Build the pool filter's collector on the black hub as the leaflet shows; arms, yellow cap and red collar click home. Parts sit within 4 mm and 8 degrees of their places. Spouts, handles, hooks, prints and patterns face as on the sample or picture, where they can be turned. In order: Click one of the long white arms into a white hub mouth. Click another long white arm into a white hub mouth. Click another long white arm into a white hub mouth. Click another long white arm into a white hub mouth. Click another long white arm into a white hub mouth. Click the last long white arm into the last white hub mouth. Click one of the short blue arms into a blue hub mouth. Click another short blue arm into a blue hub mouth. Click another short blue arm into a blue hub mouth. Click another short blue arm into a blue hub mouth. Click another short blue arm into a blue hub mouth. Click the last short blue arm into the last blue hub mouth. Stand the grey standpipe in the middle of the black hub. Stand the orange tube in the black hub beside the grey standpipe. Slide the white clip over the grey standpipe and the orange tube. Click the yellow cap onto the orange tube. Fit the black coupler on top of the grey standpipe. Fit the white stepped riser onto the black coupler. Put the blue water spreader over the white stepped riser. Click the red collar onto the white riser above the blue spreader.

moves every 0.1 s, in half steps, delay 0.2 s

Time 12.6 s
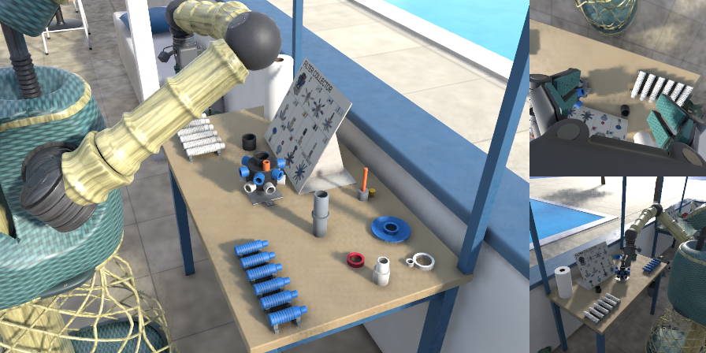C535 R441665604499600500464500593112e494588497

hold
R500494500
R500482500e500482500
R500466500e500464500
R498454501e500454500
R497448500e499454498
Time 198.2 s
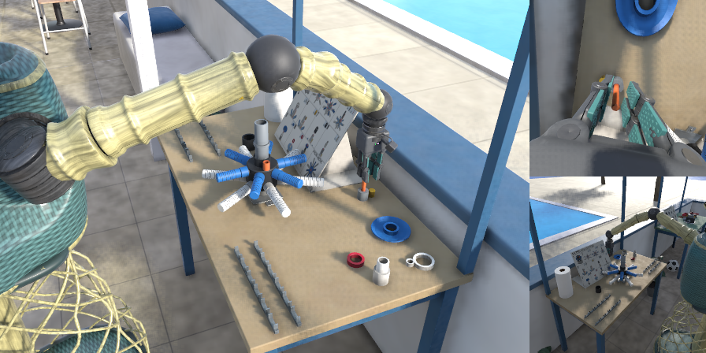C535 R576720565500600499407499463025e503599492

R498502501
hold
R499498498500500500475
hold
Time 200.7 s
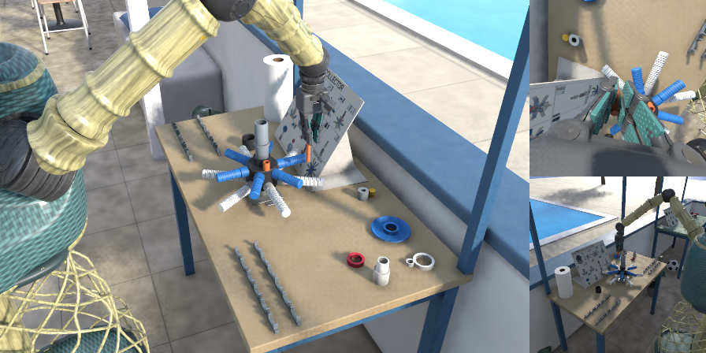C535 R526683565501600499407500463011e479552478

R415478500e462462496
R433494500e473476502
R450506501e484486506
R472516501e495498510
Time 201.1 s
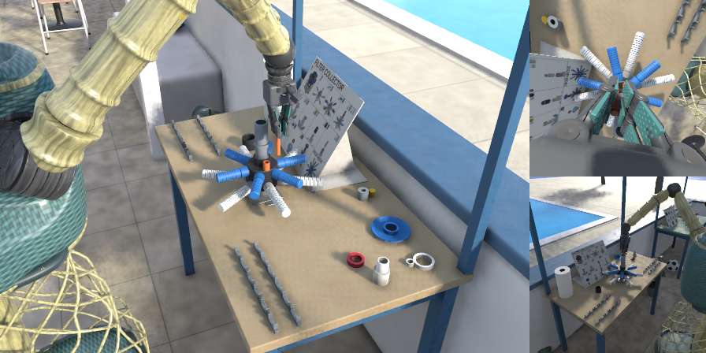C535 R506678565501600499407500463011e470543478

R490516501e502504509
R497510500e504504505
Re503502500
hold
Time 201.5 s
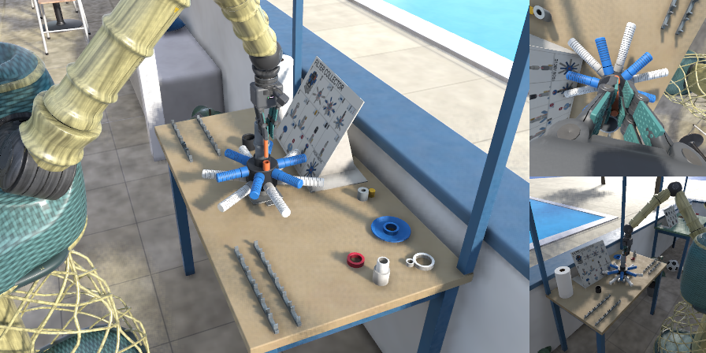C535 R500681565500600499407499463011e470543480

hold
hold
R500508500
R500518500
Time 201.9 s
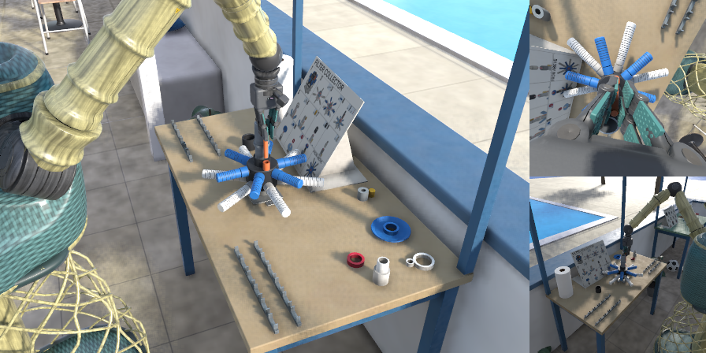C535 R500681565500600499407499463011e470543479

R500524500
R501524502
R500522500
R498524501
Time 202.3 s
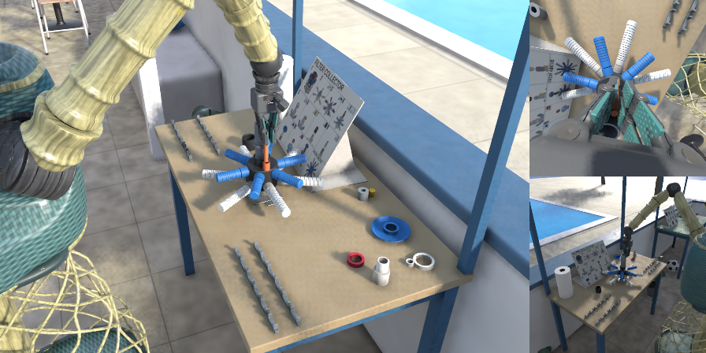C535 R500685565500600499407499463011e471545482

R498528501
R498532501
R500528500
R500522500
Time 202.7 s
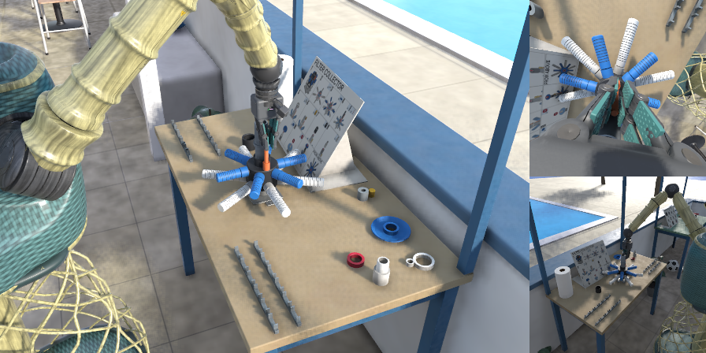C535 R500690565500600499407500463011e473547484

R497518500
hold
hold
R500508500499500498515
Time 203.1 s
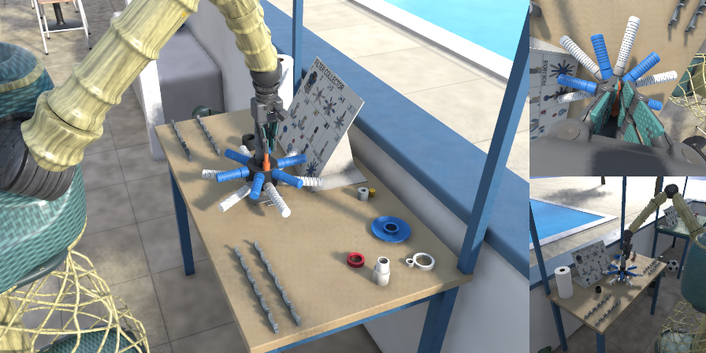C535 R500691565500600500407500463011e473547485

R500500500
R500498500500500500500
R500496500
R498488501
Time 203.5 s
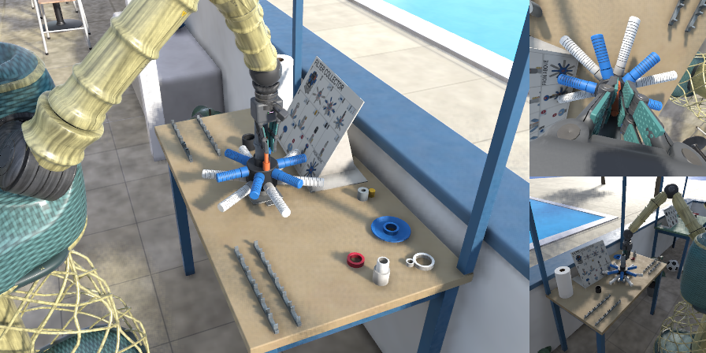C535 R500691565500600500407500463011e473547485

R498476501
R498456501e490484477
R502440499e487480467
R512440489500506500500e484480464
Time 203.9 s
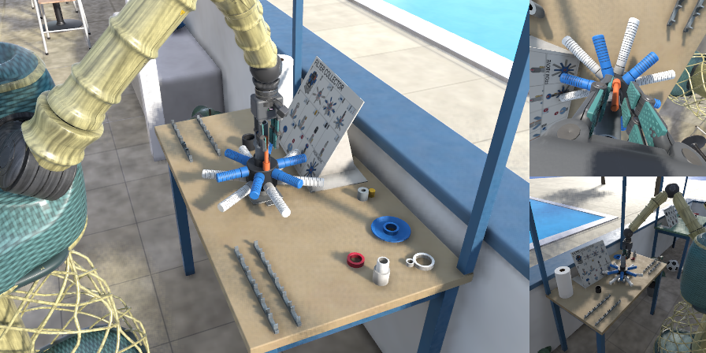C535 R500686565500600500407500463026e471545482

R527450482500514500540e489486467
R546480470500524500540e500496476
R565508459500532500538e511506485
R581532447500540500500e521518490
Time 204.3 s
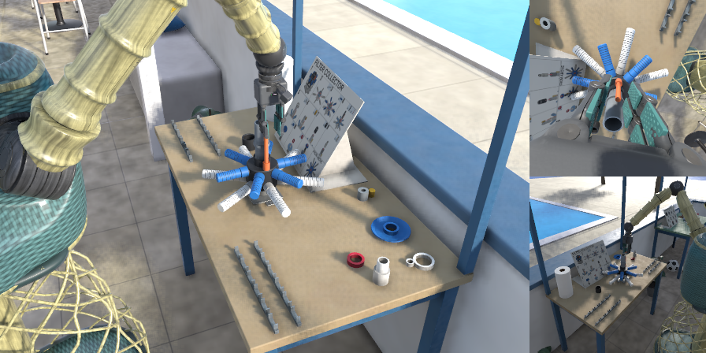C535 R506676561501600500404501473052e469542475

R590540442500546500500e526524493
R595542438500548500500
R595542438499548498500
R595544438499548498500
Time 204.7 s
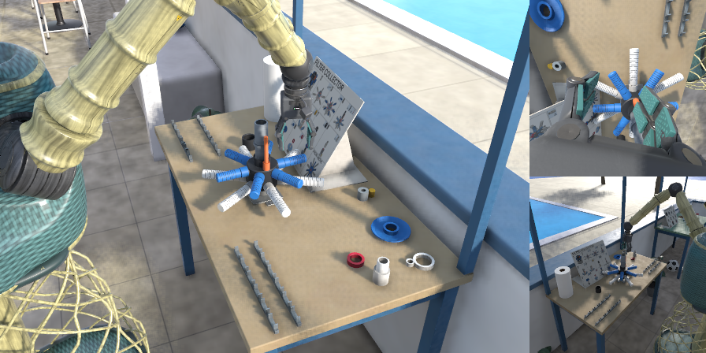C535 R525684549500600500400500505069e474546472

R595542438499546498500
R595542438500546500500
R596544437500548500500e539544495
R595544435499548498500e539548495
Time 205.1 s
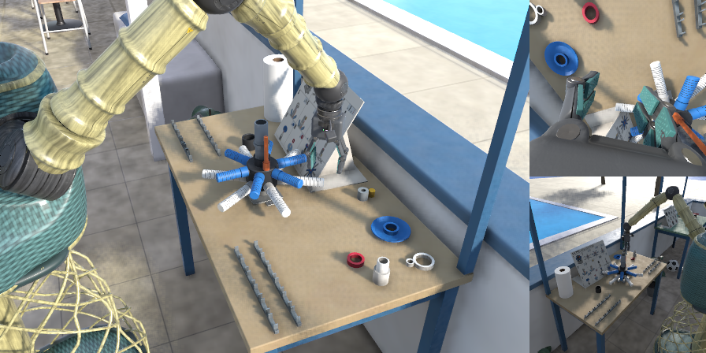C535 R546693535500600499408500540069e482554472

R595544438499548498500
R595542438499548498500
R595542438499548498500
R595542438499548498500
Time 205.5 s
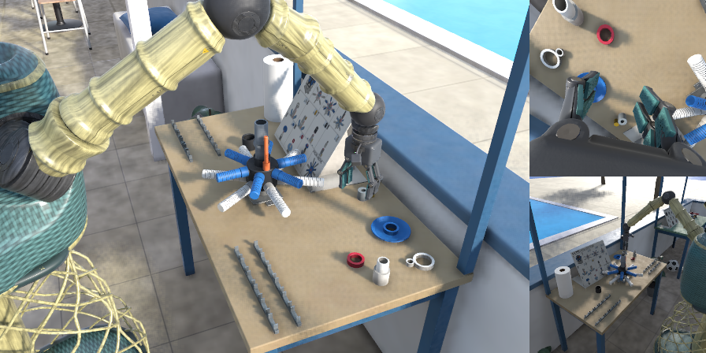C535 R566703521499600499429500570069e490566471

R595542438500546497500
R595542438502546499500
R592542438500546500500
R583540446499542498500
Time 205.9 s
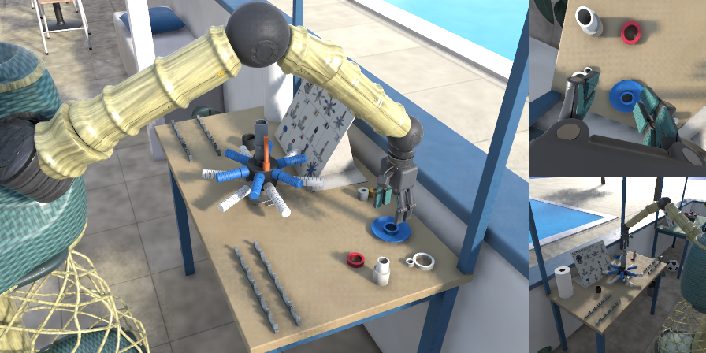C535 R585711508499600499454501589069e497576471

R570538455499536498500
R550538469500526497500
R530540482500516497500
R513532494
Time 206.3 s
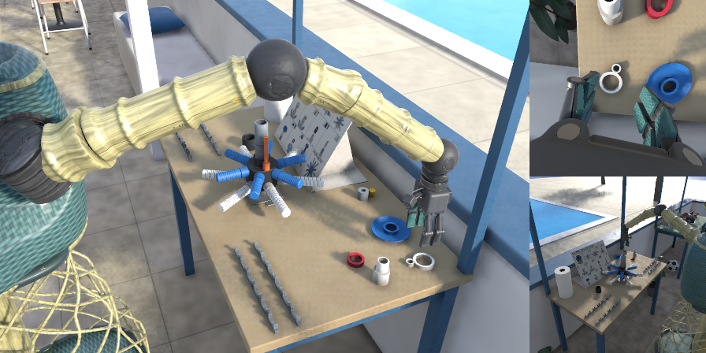C535 R602721496498600498484501599069e506596472

R503520500
R498508501
hold
hold
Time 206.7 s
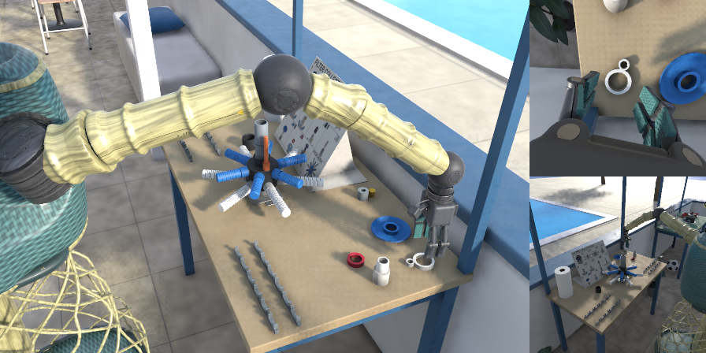C535 R604727495499600498487502599069e507601472

hold
hold
R498506501500502500500
R498518501e506516495
R498536501
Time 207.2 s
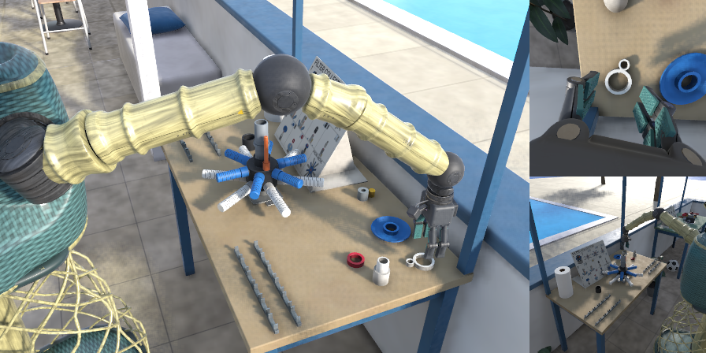C535 R604727495499600498487502599069e507601472

R499550498
R498550501
R498542501
R498528501
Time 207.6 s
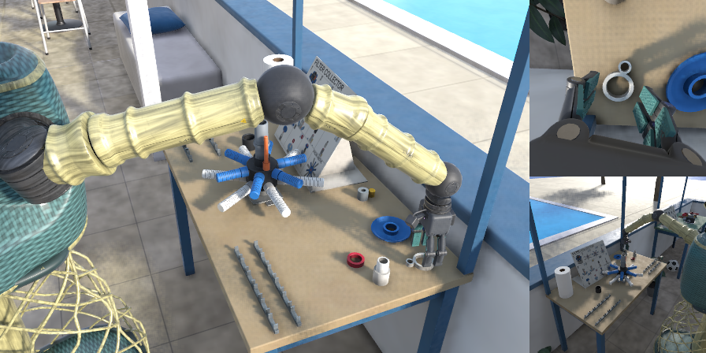C535 R604735495499600498487502599069e509606472

R499518498
hold
hold
R498498501500502500460
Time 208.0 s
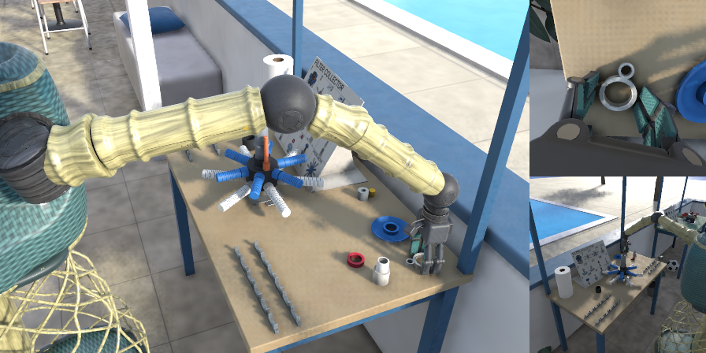C535 R604741495499600498487502599069e510612473

R498498501500502500460
R498498501500500500460
R499502498500500500490
R500502500500500500490
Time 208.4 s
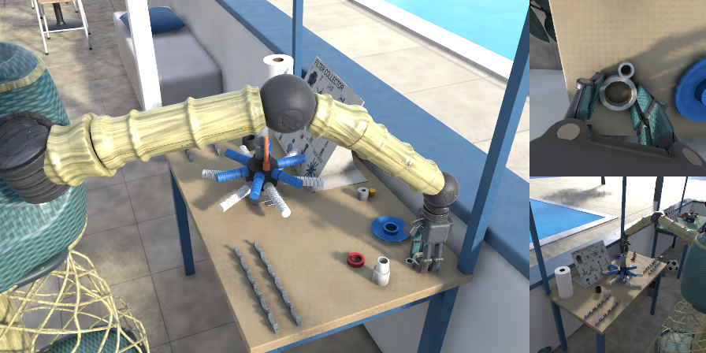C535 R604741495499600499488501599054e510612473

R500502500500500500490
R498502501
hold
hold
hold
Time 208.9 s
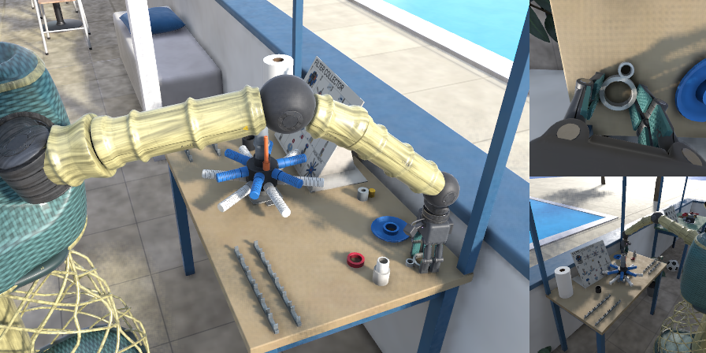C535 R604741495499600499488501599054e510612473

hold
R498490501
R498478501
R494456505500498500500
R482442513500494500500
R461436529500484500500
